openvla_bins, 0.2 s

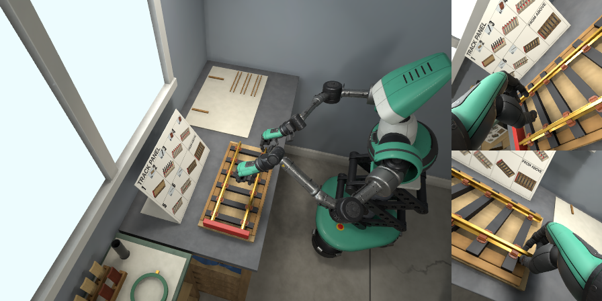R 200 -2 1494, -12 75 65, -96 -26 12, 1, tips 14 37 124, 16 60 126, 6 45 63, -10 43 56, -22 42 51. L 78 130 1273, -7 75 66, 95 24 -17, 18, tips 15 -24 125, 15 -71 125, 6 -43 74, -10 -40 66, -21 -39 60. Base. Camera 2046, 0 -60 -80

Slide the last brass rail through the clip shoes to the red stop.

129 122 121 128 128 128 50 129 117 128 127 139 127 128 127 131 128 128 130 128 128 130 128 128 128 128 128 128 49 128 128 128 128 128 128 128 128 128 128 128 128 128 128 128 128 128 128
